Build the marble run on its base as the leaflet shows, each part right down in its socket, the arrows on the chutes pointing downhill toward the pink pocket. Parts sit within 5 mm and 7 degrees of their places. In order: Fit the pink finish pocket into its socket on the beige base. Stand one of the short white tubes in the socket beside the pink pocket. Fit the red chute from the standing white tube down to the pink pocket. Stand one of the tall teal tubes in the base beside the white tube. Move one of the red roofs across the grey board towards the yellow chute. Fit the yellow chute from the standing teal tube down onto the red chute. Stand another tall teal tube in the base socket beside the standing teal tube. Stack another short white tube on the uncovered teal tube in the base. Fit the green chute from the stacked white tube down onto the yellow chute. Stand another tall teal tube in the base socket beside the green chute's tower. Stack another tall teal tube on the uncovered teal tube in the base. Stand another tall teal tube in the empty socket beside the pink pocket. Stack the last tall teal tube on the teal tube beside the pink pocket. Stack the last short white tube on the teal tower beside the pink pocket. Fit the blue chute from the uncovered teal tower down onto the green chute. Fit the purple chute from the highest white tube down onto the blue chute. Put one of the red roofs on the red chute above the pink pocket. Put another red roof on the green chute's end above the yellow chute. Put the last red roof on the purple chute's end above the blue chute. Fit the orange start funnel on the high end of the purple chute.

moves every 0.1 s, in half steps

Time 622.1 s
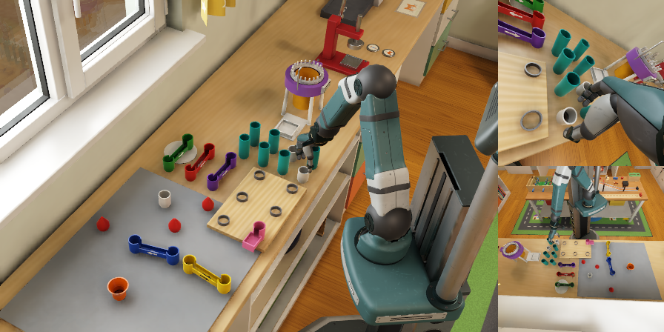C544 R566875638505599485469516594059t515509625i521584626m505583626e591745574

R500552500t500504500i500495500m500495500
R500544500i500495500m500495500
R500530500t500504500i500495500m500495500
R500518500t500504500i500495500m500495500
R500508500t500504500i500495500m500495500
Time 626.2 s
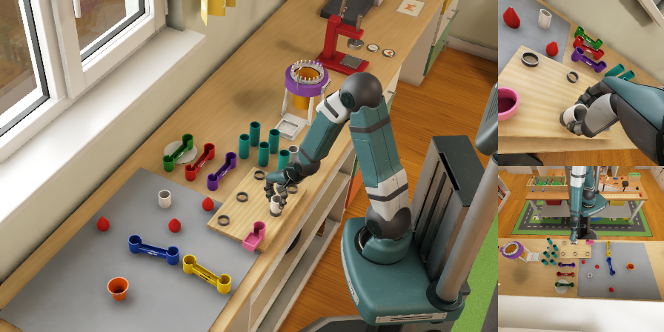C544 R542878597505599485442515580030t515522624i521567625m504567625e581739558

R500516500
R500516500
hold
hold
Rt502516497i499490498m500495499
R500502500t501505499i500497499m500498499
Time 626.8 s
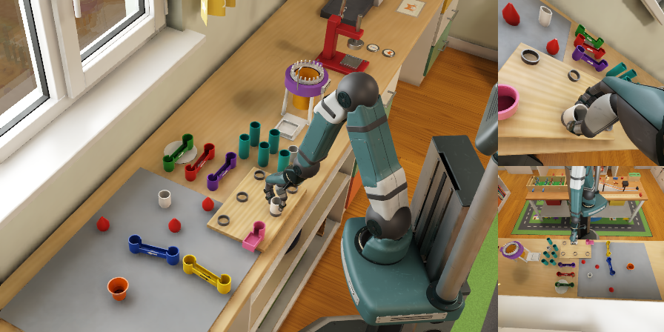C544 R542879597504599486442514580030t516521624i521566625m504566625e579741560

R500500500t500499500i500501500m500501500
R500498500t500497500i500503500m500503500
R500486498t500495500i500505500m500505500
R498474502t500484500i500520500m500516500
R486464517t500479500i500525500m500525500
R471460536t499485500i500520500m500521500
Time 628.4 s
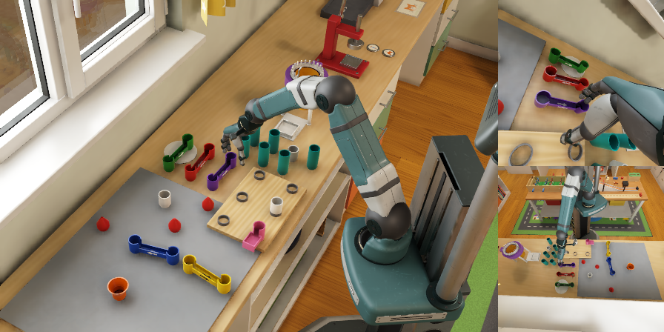C544 R507866637506598481444519581078t516500625i521594626m504594625e568754573

R430494584498502500500
R432494582498502500500
R439496577498504500500
R448496568498504500500
R463496551498504500500
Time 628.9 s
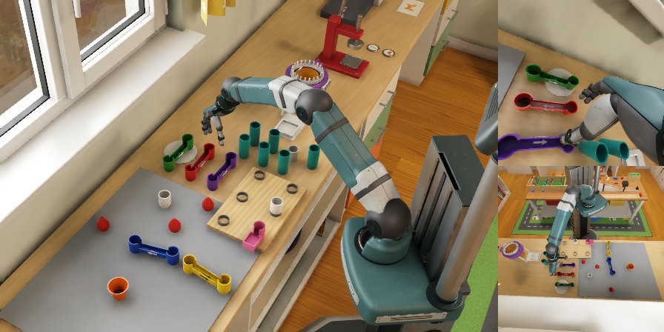C544 R490865657507597477447523582078t516500625i521594626m504594625e558775585

R477496532498504500500
R488498517
R495498508500502500500
hold
hold
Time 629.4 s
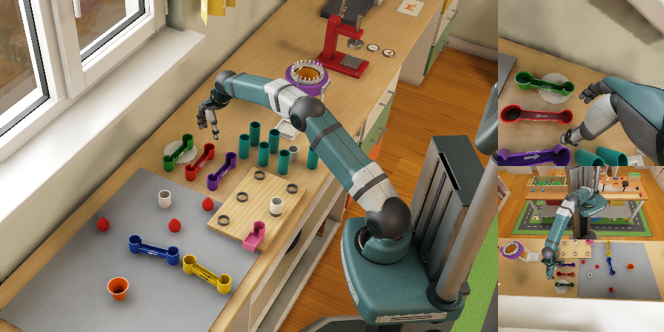C544 R487864662507597475449525582078t516500625i521594626m504594625e556782588

hold
hold
R500500500
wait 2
R500518500t500503499i500497499m500495500
R500540500
R498560500t500504500i500496500m500495500
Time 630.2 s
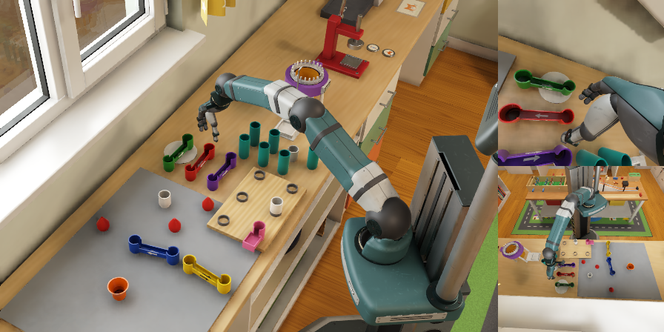C544 R487868662507597476449525582073t516503624i521591625m504590625e556784588

R498568500t499506500i500494500m500495500
R500564500t499506500i500493500m500495500
R500554500i500495500m500495500
R500538500t500505500i500494500m500495500
R500524500t500505500i500495500m500495500
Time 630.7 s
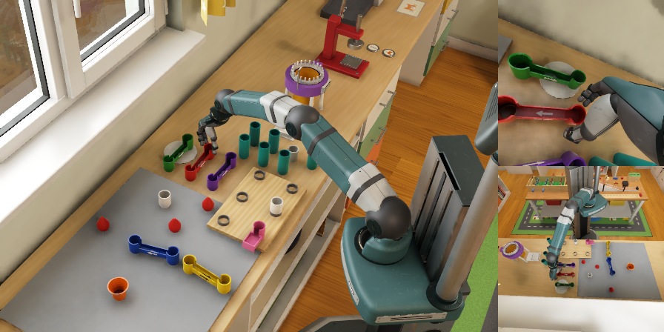C544 R487883662507597475449525582059t515509624i521583625m504583625e554792590

R500512500t500505500i500495500m500495500
R500508500t500504500i500495500m500495500
R500506498t500504500i500495500m500495500
R500504500t500504500i500495500m500495500
Rt500504500i500495500m500495500
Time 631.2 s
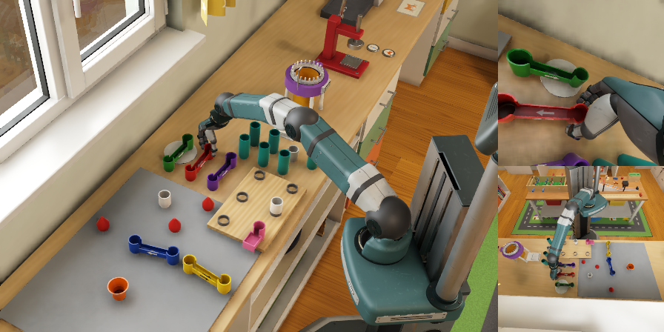C544 R487885662507597476449525582045t515516624i521575625m504576625e554793591

Rt500504500i500495500m500495500
Rt500504500i500495500m500495500
Rt500504500i500496500m500495500
Rt500504500i500495500m500495500
Rt500501500i500499500m501500500
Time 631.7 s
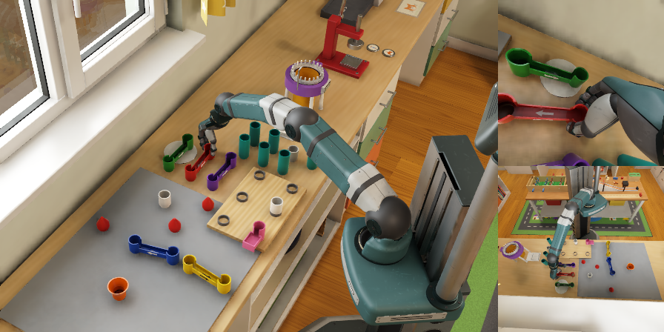C544 R487886662507597476449525582035t515519624i521569625m504569625e554793591

Rt501508499i500496499m500499499
Rt501516497i499492498m500497498
Rt501520495i499488497m500494498
hold
R500498498t501519496i500487497m500492498
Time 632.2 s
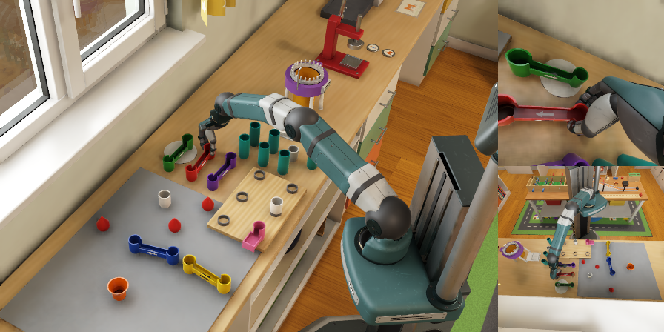C544 R487886662507597476449525582032t515522624i521569625m504570625e554793591

R500486498
R500470498i500486496
R502446496
R507430489498502500500
R525426464496502498500
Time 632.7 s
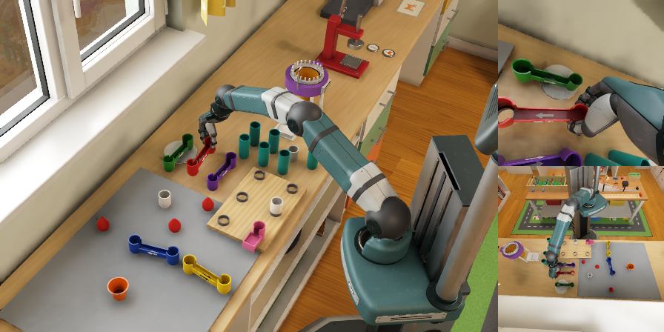C544 R487876661507597475449525583031t515522624i522568625m504569625e555786589

R546436436
R562450419496502498500
R568466414
R570476412
R572480410498500498500
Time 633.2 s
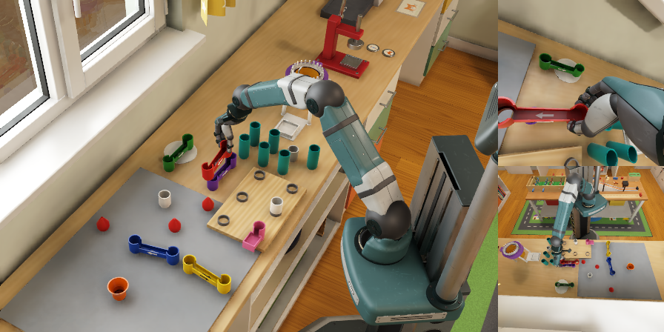C544 R503864641507596473450527583031t515522624i522568625m504569625e565759577

R574484410496502498500
R574488412
R574490412
R576492412
R576494412496502498500
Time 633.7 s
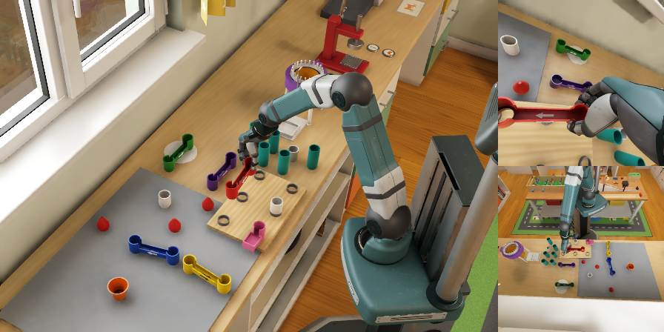C544 R522860618507596472451528583031t515522624i522568625m504569625e578742562

R574494414
R567496422
R558498433
R543500450t503519495i499488497
R529500466
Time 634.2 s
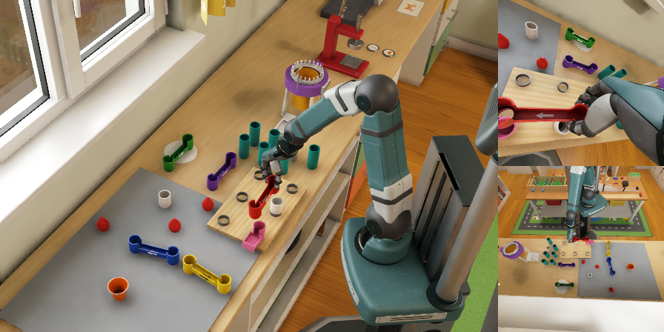C544 R539860600508595471452529583031t515522624i522568625m504569625e589734549

R516500481
R507498493498502500500
hold
R500500500
hold
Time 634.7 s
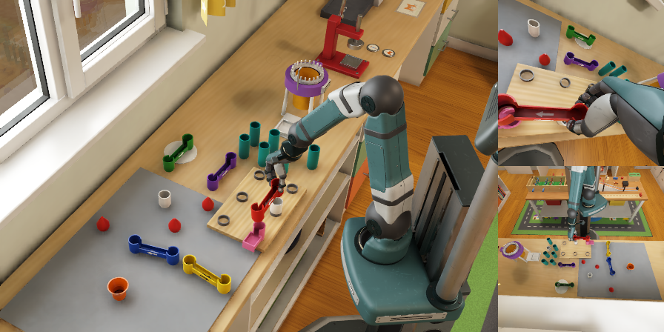C544 R541860597508595470453530583031t516522624i522568625m504569625e590733547

hold
Rt500519495i499487496
hold
hold
R498514498498494496500
R498528498497492494500
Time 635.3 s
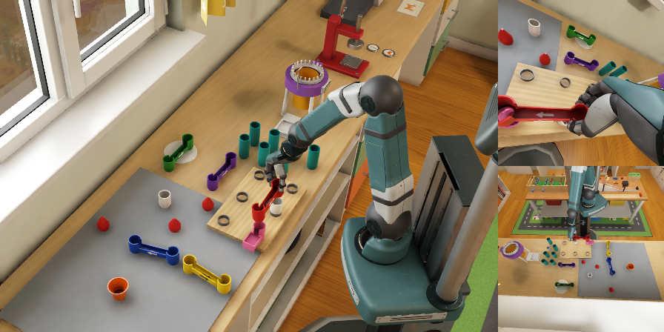C544 R541860597508595470453530583031t515522624i521568625m504569625e589734548

R498530500498494496500
R498524502
R500522500
R500522500
R500518500
